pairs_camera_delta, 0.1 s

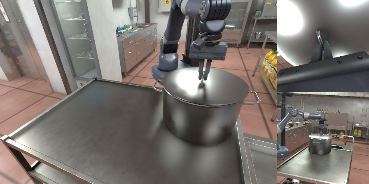R 241 -59 564, 6 85 52, -91 -17 39, 7. Camera 1363, -6 -85 -51

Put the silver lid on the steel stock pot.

position x=+0 y=+3 z=+2 rotation rx=+0.1 ry=+0.0 rz=+0.0 grip=-7
